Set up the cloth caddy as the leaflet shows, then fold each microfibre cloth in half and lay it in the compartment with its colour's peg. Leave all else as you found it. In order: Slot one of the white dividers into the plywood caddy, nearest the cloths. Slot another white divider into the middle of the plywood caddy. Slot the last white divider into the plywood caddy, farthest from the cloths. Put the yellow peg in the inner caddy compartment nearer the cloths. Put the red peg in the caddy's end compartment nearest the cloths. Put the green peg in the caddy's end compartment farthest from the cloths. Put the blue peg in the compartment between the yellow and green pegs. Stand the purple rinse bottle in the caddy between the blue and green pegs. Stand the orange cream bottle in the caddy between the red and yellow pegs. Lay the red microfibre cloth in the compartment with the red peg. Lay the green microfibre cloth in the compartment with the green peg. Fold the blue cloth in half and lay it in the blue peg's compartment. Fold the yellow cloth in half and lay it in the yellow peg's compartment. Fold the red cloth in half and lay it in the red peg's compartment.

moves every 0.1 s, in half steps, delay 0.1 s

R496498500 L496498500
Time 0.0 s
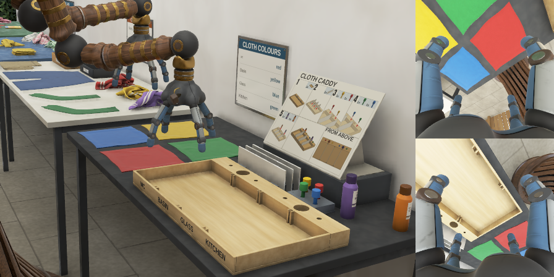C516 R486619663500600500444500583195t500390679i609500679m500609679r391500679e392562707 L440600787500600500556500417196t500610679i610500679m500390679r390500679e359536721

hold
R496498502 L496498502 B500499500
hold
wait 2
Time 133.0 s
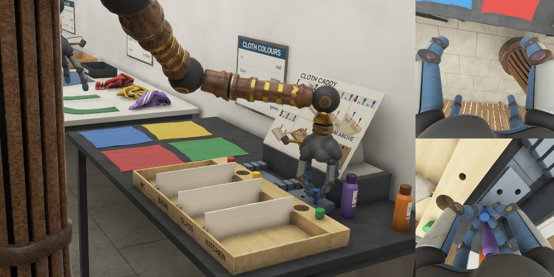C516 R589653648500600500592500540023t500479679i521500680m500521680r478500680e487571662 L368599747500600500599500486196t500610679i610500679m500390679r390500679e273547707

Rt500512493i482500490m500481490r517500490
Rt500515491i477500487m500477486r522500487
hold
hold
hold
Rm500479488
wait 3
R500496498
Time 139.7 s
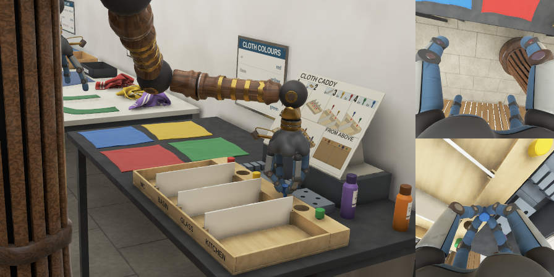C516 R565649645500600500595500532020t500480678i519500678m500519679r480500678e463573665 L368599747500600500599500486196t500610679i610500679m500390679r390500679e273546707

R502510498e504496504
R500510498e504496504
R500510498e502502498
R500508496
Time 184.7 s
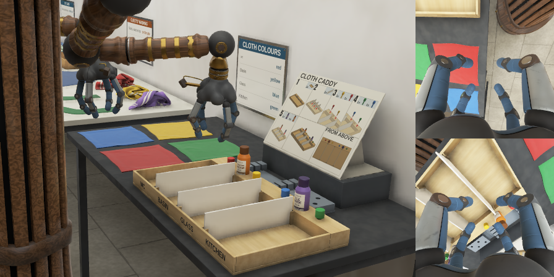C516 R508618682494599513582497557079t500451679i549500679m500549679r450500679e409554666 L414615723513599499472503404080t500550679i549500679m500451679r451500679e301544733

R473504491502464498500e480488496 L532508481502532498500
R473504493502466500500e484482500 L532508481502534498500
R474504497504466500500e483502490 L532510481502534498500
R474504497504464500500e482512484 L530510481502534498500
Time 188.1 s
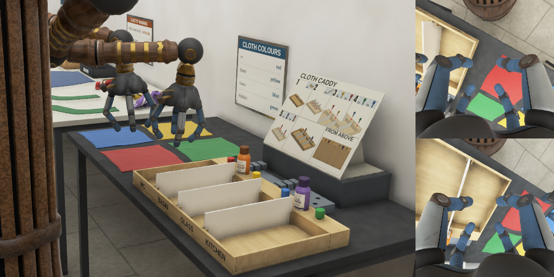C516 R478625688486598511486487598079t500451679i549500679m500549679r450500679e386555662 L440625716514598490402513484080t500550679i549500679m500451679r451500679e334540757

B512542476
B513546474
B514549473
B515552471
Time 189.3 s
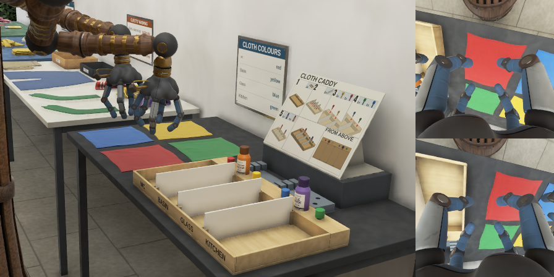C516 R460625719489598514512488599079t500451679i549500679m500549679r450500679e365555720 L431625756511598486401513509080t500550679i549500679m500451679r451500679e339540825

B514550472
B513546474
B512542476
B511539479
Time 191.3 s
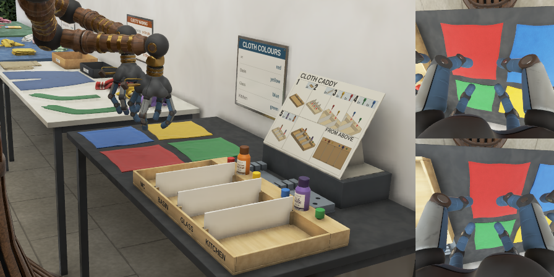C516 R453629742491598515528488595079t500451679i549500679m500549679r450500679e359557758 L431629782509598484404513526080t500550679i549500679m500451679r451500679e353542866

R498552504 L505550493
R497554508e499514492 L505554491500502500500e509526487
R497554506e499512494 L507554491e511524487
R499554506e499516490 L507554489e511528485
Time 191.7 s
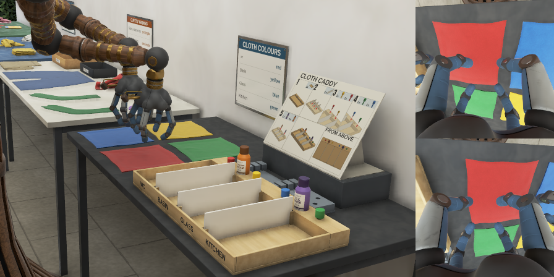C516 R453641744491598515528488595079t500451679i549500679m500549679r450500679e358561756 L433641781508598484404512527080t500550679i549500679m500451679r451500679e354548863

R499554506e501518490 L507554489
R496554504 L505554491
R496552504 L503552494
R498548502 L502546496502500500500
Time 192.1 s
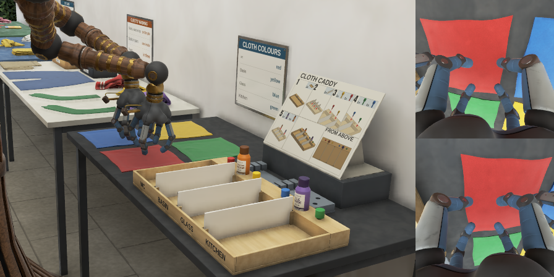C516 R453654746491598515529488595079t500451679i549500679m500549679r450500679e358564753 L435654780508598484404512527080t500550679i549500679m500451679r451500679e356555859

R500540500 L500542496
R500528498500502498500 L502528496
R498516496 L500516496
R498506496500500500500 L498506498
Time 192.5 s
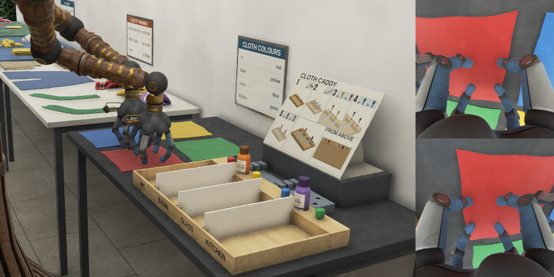C516 R453662746492599515529488595079t500451679i549500679m500549679r450500679e358568751 L435662779508598485404512527080t500550679i549500679m500451679r451500679e356560856

hold
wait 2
R500500498 L500500498
R500502498 L500502498
R500504498 L500502498
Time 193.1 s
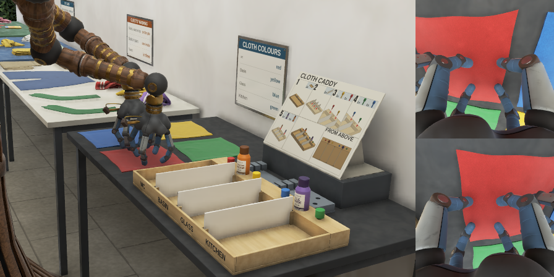C516 R453663746492599515529488595079t500451679i549500679m500549679r450500679e358569751 L435663779508599485404512527080t500550679i549500679m500451679r451500679e356561856

R500504498 L500502498
R500502498 L500504496
R500502498 L500504496
R500504498 L500502498
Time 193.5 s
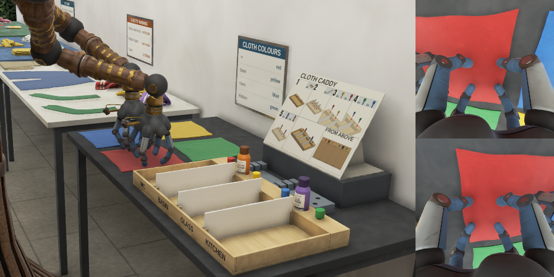C516 R453664746492599515529488595079t500451679i549500679m500549679r450500679e359569750 L435664779508599485405512527080t500550679i549500679m500451679r451500679e356561856

R500504496 L500502498
R500504496 L500504496
R500504498 L500504496500502500500
R500504498 L500504498
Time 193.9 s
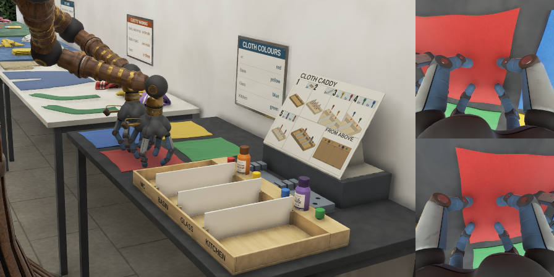C516 R453665746492599515529488595079t500451679i549500679m500549679r450500679e359570750 L435665779508599485404512527080t500550679i549500679m500451679r451500679e356562855

R500504496e506498503 L500504498
R500500498e504500500 L500498498
R500498498
Rt500499500
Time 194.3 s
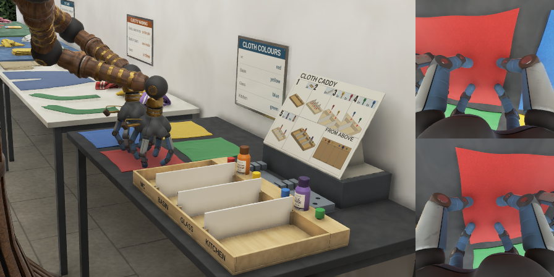C516 R453665746492599515529488595079t500451679i549500679m500549679r451500679e359570750 L435665779508599485405512528080t500550679i549500679m500451679r451500679e357561855

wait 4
R500500498 L500500496
R500504498 L500502496
Lt500499499
R498506498t500499501 L500502496
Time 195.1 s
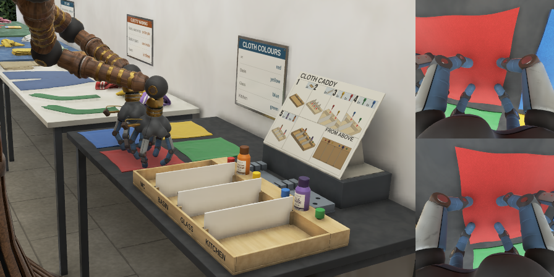C516 R453665746492599515529488595079t500451678i549500679m500549679r451500679e359570750 L435665779508599485405512528080t500550679i549500679m500451679r451500679e357561855

hold
R500504498t500498501 L500502496
L500504496
Rt500498501r499499501 Lt500500501
L502502496i499500500m500501500
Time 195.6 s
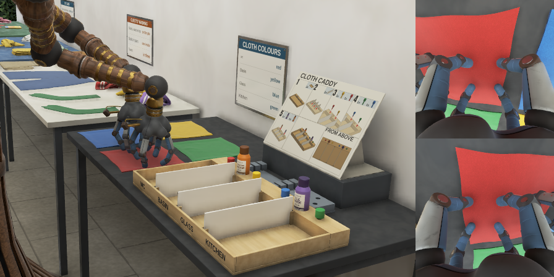C516 R453665746492599514529489595079t500451678i549500679m500549679r451500678e359570750 L435665779508599485405512528080t500550678i549500679m500451679r451500678e357562855

Lt500497500i494500499m500506499r506500499
Rt500497501 Lt500493498i489500497m500511497r511500497
Lr509500498
Lt500501500i504500501m500496501r496500501
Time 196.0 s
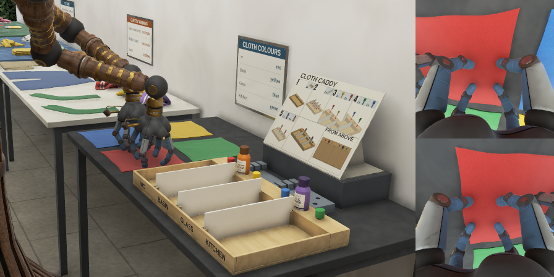C516 R453665746492599514529489595079t500451679i549500679m500549679r451500679e359570750 L435665779507599485405511528074t500549678i545500678m500455678r455500678e357561855

Rt500500501i497500500m500499500r501499501 Lt500502501i504500502m500496502r496500502
Rt500504500i494500499m500495500r505500500 L498500498t500499501i500500502m500500502r500500502
R500506496t500505500i494500500 L496502500500500498500t500498501i497500501m500503501r502500501
R501506494t500505500i494500500m500495500r506499500 Li496500501m500504501r503500501
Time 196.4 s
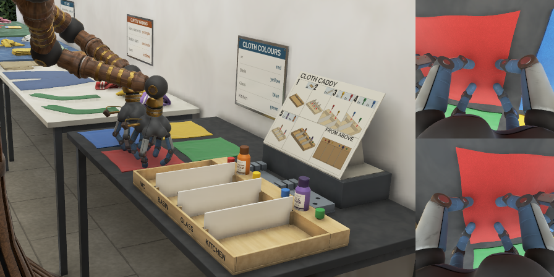C516 R453665746492599514529489595076t500452679i546500679m500547679r452501679e359570750 L435665779508599485405512528069t500545678i544500678m500456678r456499678e357562855

Rt500505500i495500500m500495500r506499500 L498504502t500497501i496500500m500504500r504501500
R504506496t500505500i494500500m500495500r505499500 L498504502t500497501i495500500m500505500r505501500
R504506496t500505500i494500500m500495500r506499500 L498504502t500497501i494500500m500506500r505502500
R504506496t500499500i495500500m500495500r506499500 L498504504t500496500i495500500m500505500r505501500
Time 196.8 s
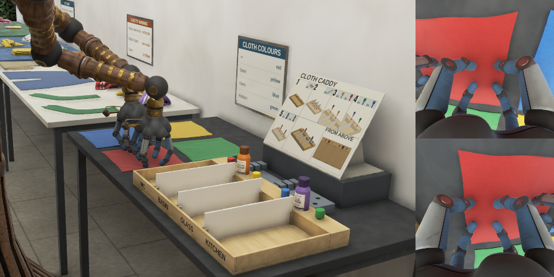C516 R453665745492599514529489595065t500457679i540500679m500541679r457501679e360570750 L434665780508599485405512528061t500542679i539500679m500461679r460499679e356562855

R504506496i494500500m500495500r506499500 Lt500496500i495500500m500505500r505501500
R504506496i494500500m500495500r506499500 L500504504t500496500i495500500m500505500r505500500
R501506494i494500500m500495500r506499500 L501504506t500501500i495500500m500505500r505500500
R501506492i494500500m500495500r506499500 Li495500500m500505500r505500500
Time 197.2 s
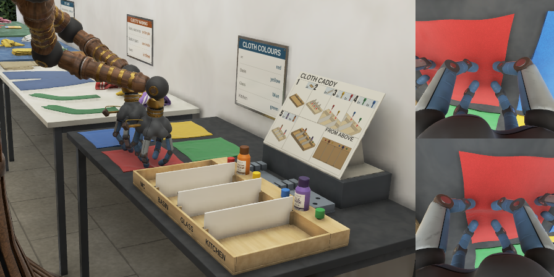C516 R454666745492599514529489595060t500457678i534500679m500536679r462501679e360571750 L434666780508599485405512528053t500538678i534500679m500466679r464500679e355561856

Ri494500500m500495500r507499499 L498502504i494500500m500506500r505501500
R499506492t500498501i494500500m500495500r507498499 L496502504i495500500m500505500r505501500
R501506492i494500499m500495500r507498499 L496504502i494500500m500506500r505501500
R503506492i494500499m500495500r505499500 L496504502i494500500m500506500r505501500
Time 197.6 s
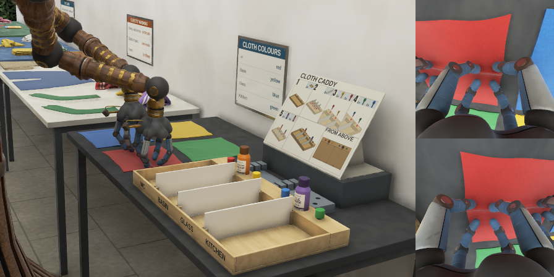C516 R454666744492599515529488595052t500459678i526500679m500530679r468501679e360571749 L434666781508598484405512528045t500538677i527500679m500473679r470499679e354561856

R503506492i494500500m500495500r505500500 L496504502i494500500m500506500r505501500
R503506492m500495500r505500500 L496506504i494500500m500506500r506501500
R505506489i495500500m500495500r505500500 L496506504i494500500m500506500r506502500
Ri494500500m500495500r506499500 L494506505i493500499m500506499r506502499
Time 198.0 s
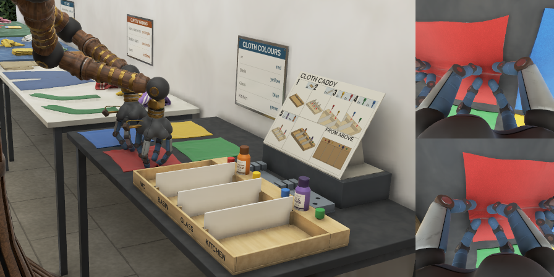C516 R455666743491599515529488595045t500460677i520500679m500525679r473501679e361571749 L434666782509598485405513528038t500537677i521500680m500480679r474498679e354561856

R503506492i494500500m500494500r505499500 Li493500499m500506499r502502499
R503508490i494500500m500494500r506499500 L494504503i493500499m500506499
Ri494500500m500494500r506499500 L494504505i494500499m500505500
R501506490i494500500m500494500r506498500 Li494500499m500505500
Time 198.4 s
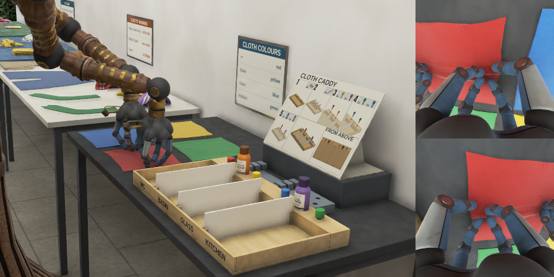C516 R455666742492599515529488595038t500461677i514500679m500519679r479502679e362572749 L433666783508598484405513528030t500536676i514500680m500486679r477499678e353561857

R501506490i494500499m500494499r506498499 L496504504i493500499m500505500
Ri492500500m500493499r506498499 L496506504m500506500
Ri493500501m500493499r506498500 Li491500500m500507501
Ri493501500r505499500 L496504504i490500500m501508501
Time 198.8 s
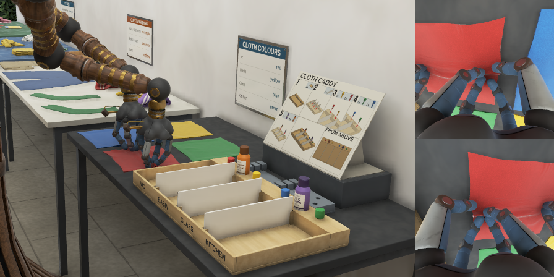C516 R455666742492599515529488595032t500462676i508499680m499513680r485501679e362572749 L433666783508598484405513528026t500535676i512500681m499489681r477499678e353561857

Rm501493499r506500500 Li489500498m501509499
Ri498501499m501491500r507499499 L498508502t500497500i484500489m502515491r509501496
Rm501490500r504499499 L498508502t500488496i473500479m502528481r520500489
Rt500499501i494501497m501488497r507499496 L498506502t500481492i464498470m503537471r530500481
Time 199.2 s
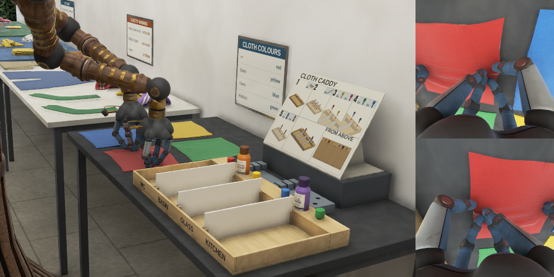C516 R456666742492599515529488595032t500460677i507498682m499512683r488500681e362572749 L433666783508598484405512528021t500535677i507503682m496495681r480500677e352561857

Rt500508498i479502489m500478485r519500489 L500504500i465495475m505534476r526499483
Rt500517494i467502480m501467475r530500480 Li464492479m504533479r525497485
Rt500520491i461503473m501463469r534501475 Lt500496499i463492479m504532479
Rt500515493i462506474m500461474r533503476 Lt500496498i463491477m505533477r525496485
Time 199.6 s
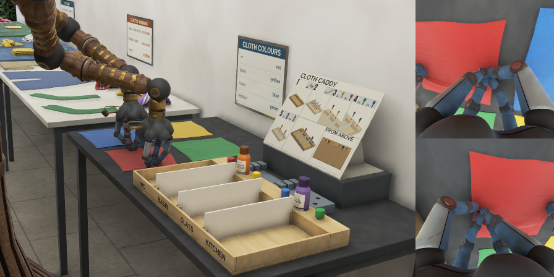C516 R456666742492599515529488595016t500471674i504493681m501507680r491496679e362572749 L433666784509598484405513528002t500521671i504509680m495500679r484505675e352561857

Rt500507497i462508473m499462477r534505476 Lt500494498i462491474m505534476r526495484
Rr534505476 Lt500512507i498491500m505498501r494494504
Rt500488508i497509499m499497499r504505501 Lt500508506i498491499r498494503
Rt500490508r506505501 Lt500506505r500494503
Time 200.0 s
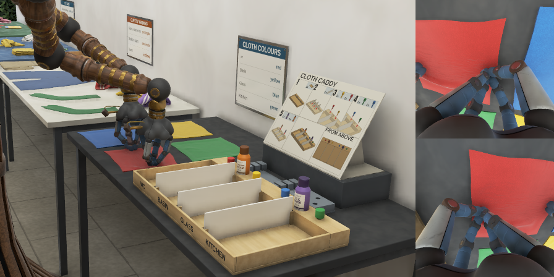C516 R456666742492598515529488595006t500478671i504490681m502504681r492495679e362572749 L433666784509598484405513528008t500526675i504509681m495499680r481505677e352561857

Rt500493507r507505501 Lt500500502i497492499
Rt500501502 Lt500499502r504496501
Rt500504500 Lt500498501r505496500
Rt500506500 Lt500497501i497493499r506496500
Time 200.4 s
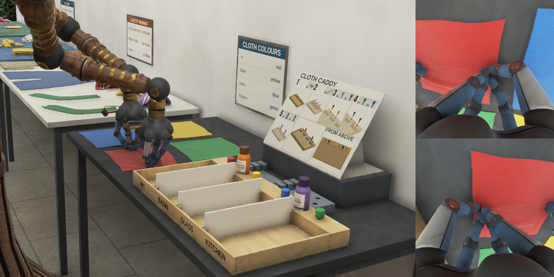C516 R456666741492599515529488595020t500470679i509494683m504510684r494498682e362572749 L433666784509599485405512528011t500527678i506507682m496497681r481504679e352561857

R500508500502500500500i494506497 Lt500496500r507497499
R500506500t500506500m496493497 L499504494t500495500
R500502500t500506499r503502499 L499502492t500495500r507497499
R500498502t500507499i494505497r502502499 L499498492t500495501m502501500r508497499
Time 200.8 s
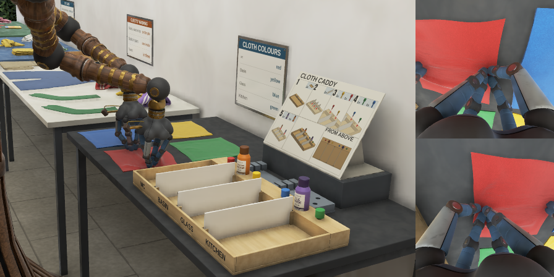C516 R456666741492599515529488595016t500475679i510495683m504511684r495498682e362572749 L433666784508599485405512528007t500522679i508506683m498496681r484503680e352561857

R500494500t500507500 L497494494t500495500r508497498
R498492498t500505500 L498490496t500494500r510497498
R498490498t500505500 L498488498t500493499r512498499
R498488498t500506499 L500488498t500493499r512498499
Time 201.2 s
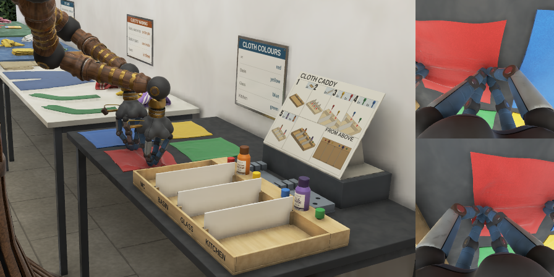C516 R456665741492599515529488595010t500482679i509497683m502511684r492499683e361572749 L433664784508598485405512528005t500517680i509503683m499493683r486502682e352560858

R500488498t500506499 L500488498t500493499r512498497
Rt500507499r505501498 Lt500493499
Rt500507499 Lt500492498
Rt500508499 Lt500491498
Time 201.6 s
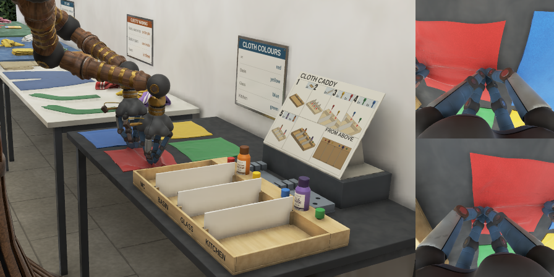C516 R456663742492598515529488595007t500485680i509498683m502512685r492500683e361571749 L433663784508598485405513528003t500514681i510501684m499491683r489502684e352559858

R500498498t500508498i493501497m498489496r506500497 L500498498t500493496i489499494m501510494r512498493
R498496498t500513492i483501487m498479485r516500487 L498494498t500494497i493499494m501507494r509499493
R498492498t500511493i485500489m498481487r514499489 L498490498t500495497i494500494m500505494r507499494
R500488496t500507495i490500492m499486490r509499492 L500488496t500494497i492500493m500507493r509499493
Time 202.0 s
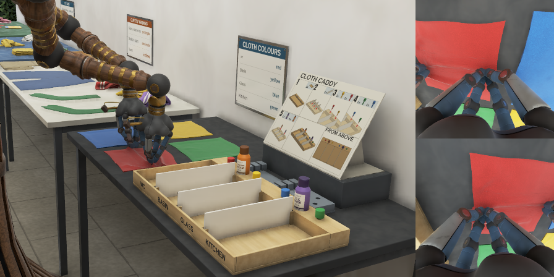C516 R456662742492598515529488595004t500488680i509500682m501512684r492501682e361571749 L432662784508598485405513528002t500512681i511500683m499491683r488501683e352559858

R500484496t500505497i493500495m498489493r507498495 L500486496t500494496m499508493r510500493
R500484498i493500495 L500484498r510501494
R500484498r507497496 L500484498t500495497i491502495
R500484496t500504498i493501496 L498484496m500509495
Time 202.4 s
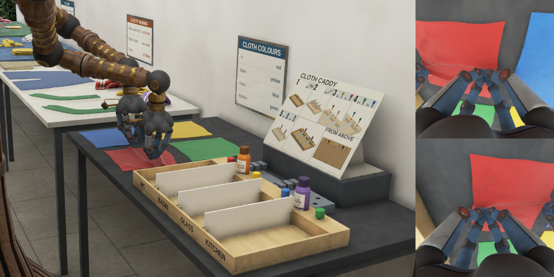C516 R456659742492598515529487595005t500489679i509501680m501514683r491502680e361570750 L433659784509598485405513528002t500510679i511499681m499489681r489500681e352558859

R500484498m498489493 L498482496i492502495
R498484498 L500482498r509502495
R498484498t500504497i493500496 L500484498t500496498
R500482498m498489494r506498496 L500484498
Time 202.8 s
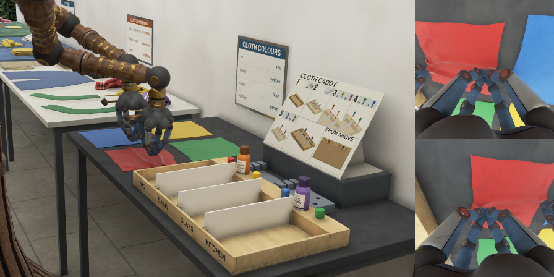C516 R456656741492599515529488595006t500489679i509501680m501514682r491501680e360569751 L433655784508598485405513528002t500510679i511499681m499489681r489500681e352556860

R500484498 L500486498m500508496
R500490498t500504498i494500496m498489494 L500490498m500508495
L500494496i492502495r508501495
R500498496m498490494r506498496
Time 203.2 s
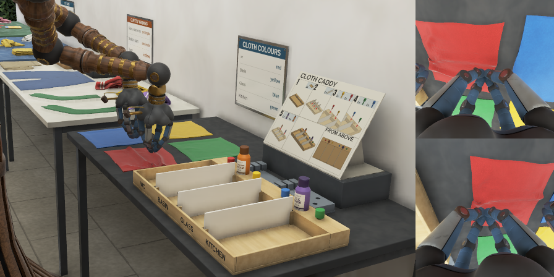C516 R456653742492598515529488595006t500488679i509501680m500514682r491501680e360568751 L433653784509598485405513528002t500510679i511499681m499489681r488500681e352555860

Ri494499497m498490495
Li493502496m499507496
Rt500503498m498490495
Rt500501498i497500497m498493495r503497497 L498498498500502500500t500499498i496502497m499505497r505501496
R500498496t500489500i510500500m498506498r490497500 L498498500502506500500t500511500i509501499m500491499r492501499
